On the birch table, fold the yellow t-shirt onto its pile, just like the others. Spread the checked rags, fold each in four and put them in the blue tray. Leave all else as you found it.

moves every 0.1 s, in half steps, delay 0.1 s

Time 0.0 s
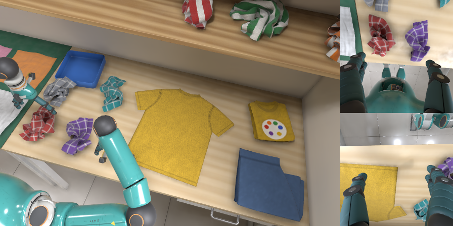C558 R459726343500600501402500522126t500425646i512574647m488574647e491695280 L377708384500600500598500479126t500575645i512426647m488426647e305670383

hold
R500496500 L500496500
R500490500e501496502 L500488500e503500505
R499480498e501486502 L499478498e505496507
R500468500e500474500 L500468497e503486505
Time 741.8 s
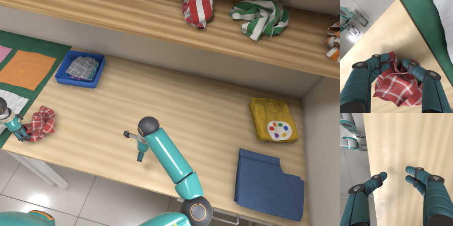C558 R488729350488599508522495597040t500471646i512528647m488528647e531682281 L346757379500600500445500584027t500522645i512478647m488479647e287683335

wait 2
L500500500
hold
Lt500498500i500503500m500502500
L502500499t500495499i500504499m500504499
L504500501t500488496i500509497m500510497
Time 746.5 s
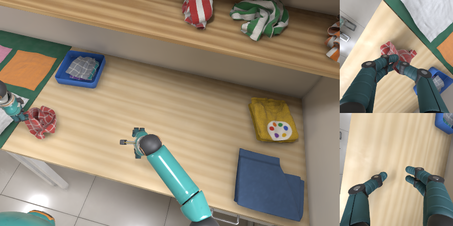C558 R481723357471584547505453588040t500471646i512528647m488528647e536681265 L360720385489598519466478591000t500502641i512496644m488493645e300672343

R491496505504512526500 L540448512511516507500
R491496505503512528500t500499500i500501500m500501500 L542448512511516507500
R490496503502514531500 L542450512511516507500
R491496505502516531500 L542452512511514507500
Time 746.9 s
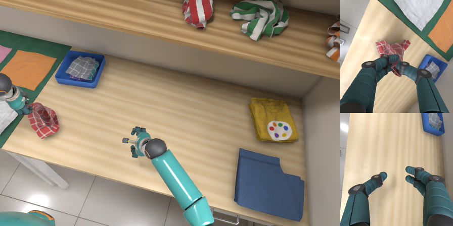C558 R479722358460575552523453586041t500471646i512528647m488528647e537682261 L368708387487595528478470593000t500501641i512497644m488493645e308668347

R489498504501514529500 L541452510510512505500e538468509
R489498504501514529500 L541452510510512505500e534458502
R491498505501514529500 L540452508510512505500e534464502
R491498505503512528500 L540456508509512503500e537470503
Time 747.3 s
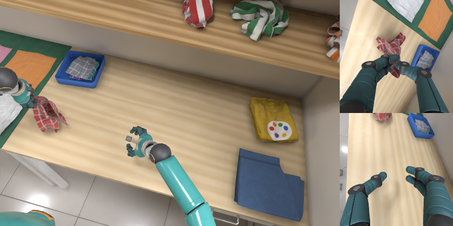C558 R476721359450565558542460581042t500470646i512529647m488529647e538682258 L377698390486592536489462592000t500501641i512497644m488493645e317661348

R489496506504510526500 L542456507509510503500e537464499
R489498504504510524500e501498491 L542456507509510503500e537464497
R489498504504510524500 L542456506511510503500e535470497
R489496506505508522500i500501500 L542458506511510501500
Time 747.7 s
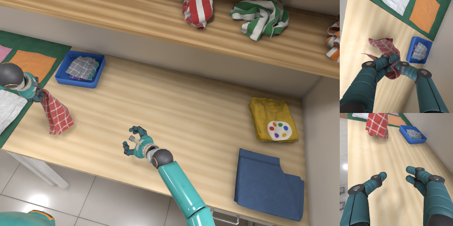C558 R474720360443553563555467577042t500470646i512529647m488529647e538682255 L386688392487589544497455589000t500501641i512497644m488493645e325654348

R489500506503508522500 L542460506509510501500m500520490
R489500504503510522500 L544460505509510501500
R489498504504510520500 L544462505509508503500
R489498504504508520500 L542464506509508501500
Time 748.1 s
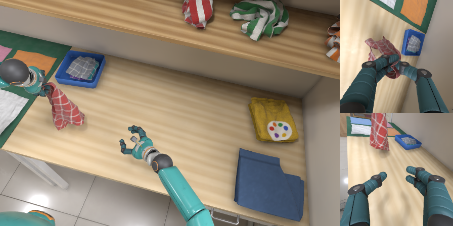C558 R471720361440541568565475572042t500470646i512529647m488529647e539685255 L396679393489585551504449586000t500501640i512497644m488493645e333650348

R491498505504508520500 L541466504509508501500
R491498505502508520500 L541466504509508501500
R491498505502508518500 L541466504509508501500
R490498503503508516500 L539470502508508499500
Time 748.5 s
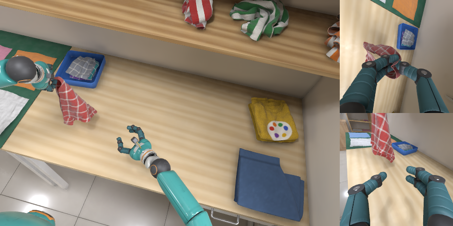C558 R469719362439531573572484567042t500470646i512529647m488529647e539689254 L405672394491582557509444582000t500501640i512497644m488493645e341647347

R489498504503508516500 L537472503506506500500
R490498503503508516500t500499500m500501500 L535474504506506500500
R493500504500508515500 L532476502506506500500
R493500504500506515500 L530476501506506500500
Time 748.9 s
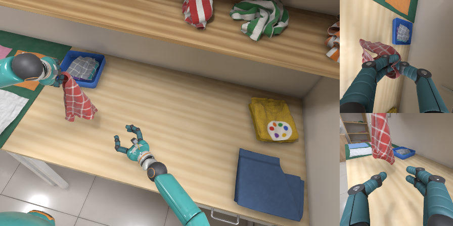C558 R467719363440522577577491563042t500470646i512529647m488529647e539692255 L413666395493579561513440579000t500501640i512497644m488493645e348645346

R492498502502506512500 L530478501506504500500
R494500502501506510500 L528480502506504500500
R494498502501506510500 L523484501506504498500
R494500502501504508500 L520486502504504499500e514488491
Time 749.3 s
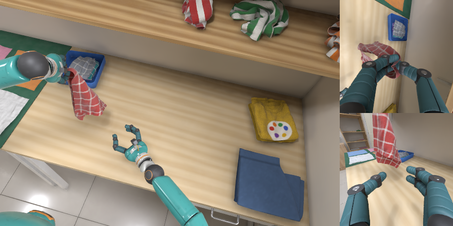C558 R466718364442516580581498559043t500469646i512529647m488529647e539695255 L419661395495576565516437576000t500501640i512497644m488493645e353643344

L513492500
R498500501501500502500
hold
hold
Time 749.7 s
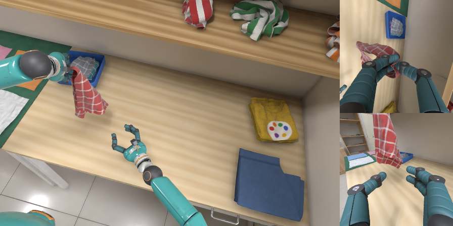C558 R465718364442514581581500558043t500469646i512529647m488529647e539696255 L421659395496576565517436575000t500501640i512497644m488493645e354642343

hold
hold
hold
hold
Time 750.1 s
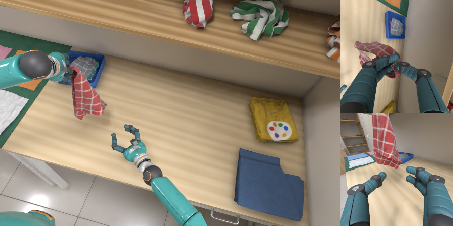C558 R465718364442514580581500558043t500469646i512529647m488529647e539696255 L421659395496575565517436575000t500501640i512497644m488493645e354642343

hold
hold
hold
hold
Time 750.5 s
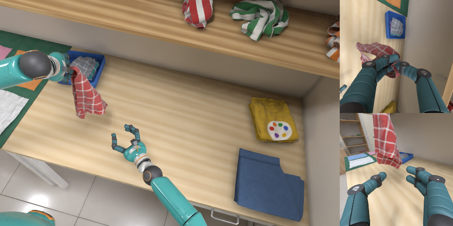C558 R465718364442514580581500558043t500469646i512529647m488529647e539696255 L421659395496575565517436575000t500501640i512497644m488493645e354642343

hold
hold
hold
hold
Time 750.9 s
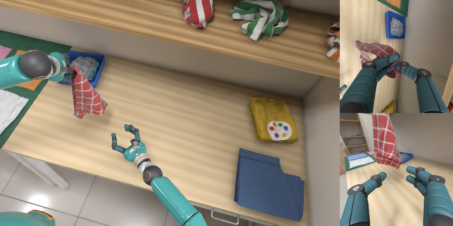C558 R465718364442514580581500558043t500469646i512529647m488529647e539696255 L421659395496575565517436575000t500501640i512497644m488493645e354642343

hold
hold
hold
hold
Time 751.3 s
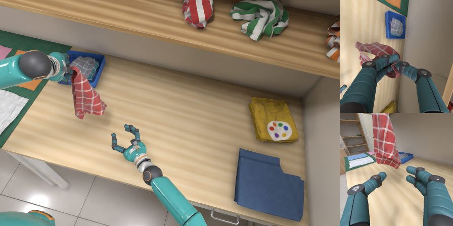C558 R465718364442514580581500558043t500469646i512529647m488529647e539696255 L421659395496575565516436575000t500501640i512497644m488493645e354642343

hold
hold
hold
hold
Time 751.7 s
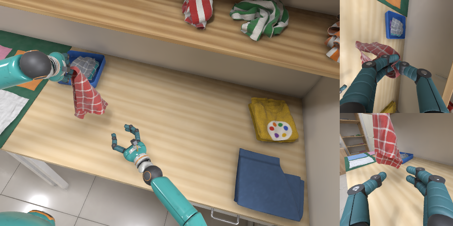C558 R465718364442514580581500558043t500469646i512529647m488529647e539696255 L421659395496575565517436575000t500501640i512497644m488493645e354642343

hold
hold
hold
hold
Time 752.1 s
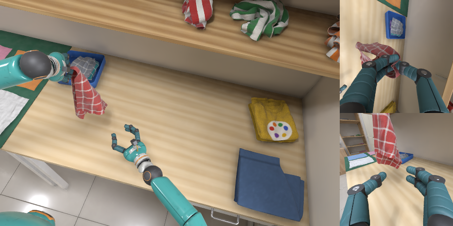C558 R465718364442514580581500558043t500469646i512529647m488529647e539696255 L421659395496575565517436575000t500501640i512497644m488493645e354642343

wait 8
R498500501 L498500501500496500500
R494500500 L496500501499492498500
R487500500 L496502499497490499500
R485500499500502500500 L493502498497488499500
R485500499 L493502498497486499500
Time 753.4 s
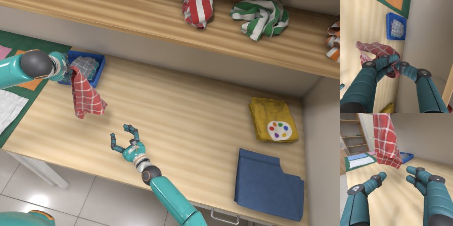C558 R463718364442514581581500558043t500469646i512529647m488529647e538694258 L420660395493576564511437577000t500501640i512497644m488493645e355642343

R485500500t500501500i500499500m500499500 L494502500499484498500
R484500501 L494504500499484496500
R481500500 L492504501497482497500
R479500500502502499500 L489504499497482497500
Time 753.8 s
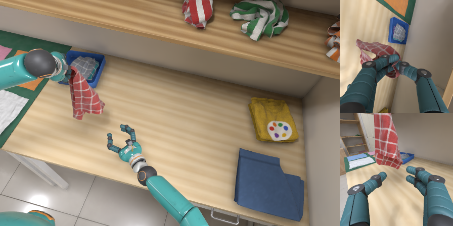C558 R460718364443514581582500557042t500470646i512529647m488529647e538692261 L418660395487577562501437578000t500501640i512497644m488493645e358642343

R479500499 L489504499497480497500
R479500499 L489504499497480499500
R479500500t500501500i500499500 L491504499499478498500
R477500501501502502500 L489504499499478496500e510492491
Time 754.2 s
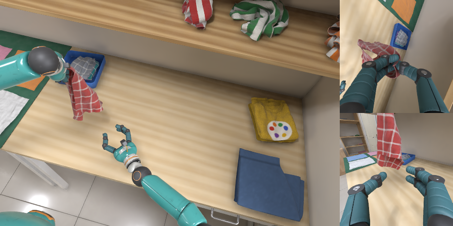C558 R455718364444513582582499557042t500470646i512529647m488529647e537691265 L416661395480579558488439578000t500501640i512497644m488493645e360642342

R475500500 L490504501499478496500e508486487
R475500500 L489502499499478496500e510492491
R475498502500502500500 L489502499499478496500e509498495
R473502502 L488506502499478496500e510502499
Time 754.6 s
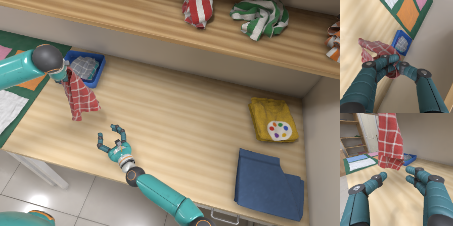C558 R450718364445512582583500556040t500471646i512528647m488529647e536691269 L413662394473580554473440575000t500501640i512497644m488494645e363640340

R473500502 L488504502499478496500e508496493
R475500500 L490506501501476496500e510494491
R475500500500502500500 L490504501501476496500t500482489e510496493
R473500502 L490502501501478496500
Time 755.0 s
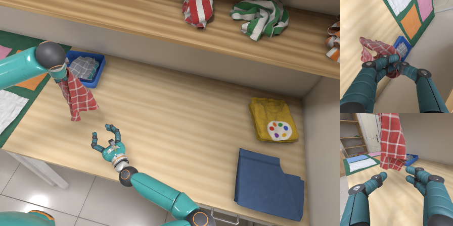C558 R445718365445512583584500555040t500471646i512528647m488529647e534692275 L411663395466581548459441570000t500501640i512497644m488494645e365639339

R473500502 L488502502501478496500
R475500502500502500500 L488504502501478496500
R475498502e486498530 L490504501501478496500
R475500502e488498527 L490504501501478496500i500516491e511500494
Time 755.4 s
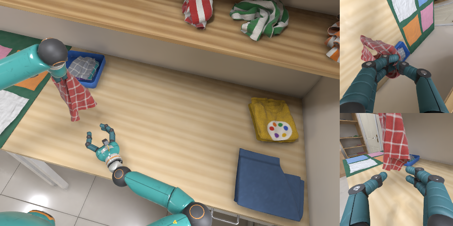C558 R440718365447512584584500554040t500471646i512528647m488529647e533693279 L408664395462582543447443562000t500500640i512497644m488494645e366640339

R477498501502500499500e489502525 L490502501501478496500m500520489e510494493
R477498501e488504523 L490500501503478495500e508494493
R478500503501502502500 L492502501503480495500e508496493
R478500503 L492504502501482496500e509500495
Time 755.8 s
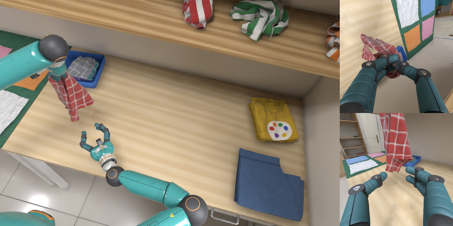C558 R434718366447511584584500553040t500471646i512528647m488529647e529694286 L406664395458583537434444551000t500500640i512497644m488494645e369639338

R480498502 L492500502501482496500i500517491e510498493
R482498502 L492502501501484497500e509496495
R484500501 L492502501501484497500e507498496
R484498503500502500500 L494502502501486497500e507500496
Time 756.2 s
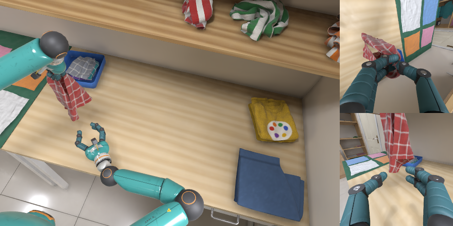C558 R429718366447511584585500553040t500471646i512528647m488529647e527695290 L404665395456584532427446542000t500500640i512497644m488495645e371639337

R486500502 L494502502501486497500
R488500502 L494502502501488497500
R490500501 L496500501501490497500
L498500501
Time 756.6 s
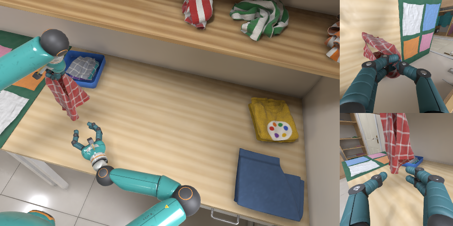C558 R427717367448511585585500552040t500471646i512528647m488529647e525695293 L403665395455585528422447534000t500500640i512496644m488495645e372640336

R498500501
hold
hold
hold
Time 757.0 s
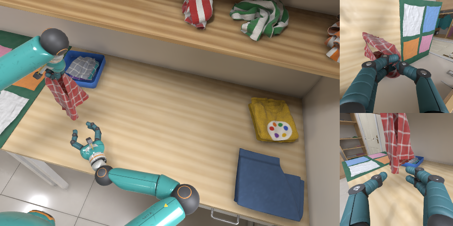C558 R426717367448511585585500552040t500471646i512528647m488529647e525695293 L403665395455585528422447533000t500500640i512496644m488495645e372640337

hold
hold
hold
hold
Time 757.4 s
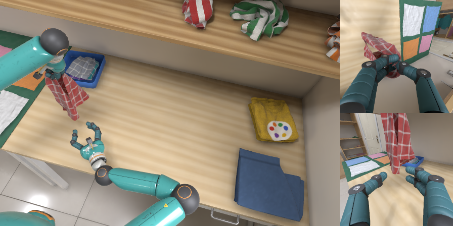C558 R426717367448511585585500552040t500471646i512528647m488529647e525695293 L403665395455585528422447533000t500500640i512496644m488495645e372640337

hold
hold
hold
hold
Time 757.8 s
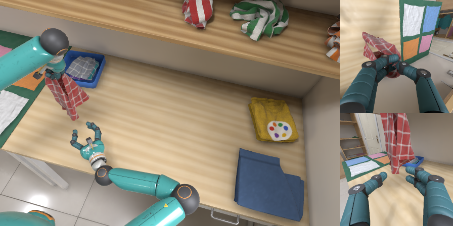C558 R426717367448511585585500552040t500471646i512528647m488529647e525695293 L403665395455585528422447533000t500500640i512496644m488495645e372640337

hold
hold
hold
hold
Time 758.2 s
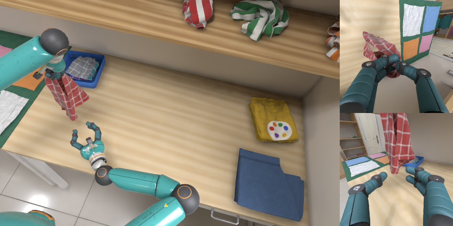C558 R426717367448511585585500552040t500471646i512528647m488529647e525695293 L403665395455585528422447533000t500500640i512496644m488495645e372640337

R495494504503502501500m500499500
R490488507505506503500
R487482511507508502500
R485480513507508502500t500501500i500499500
R485478518509508503500
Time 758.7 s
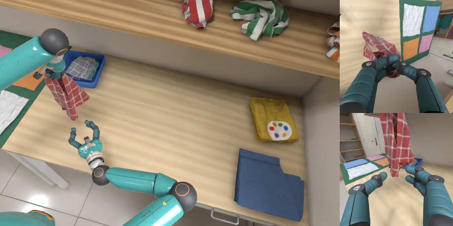C558 R424714369452507587587499549040t500471646i512528647m488528647e522697297 L403665395455585528422447533000t500500640i512496644m488495645e372640337

R483478518509510503500
R481478521509512503500m500499500
R482476523509512503500
R482476523510510505500
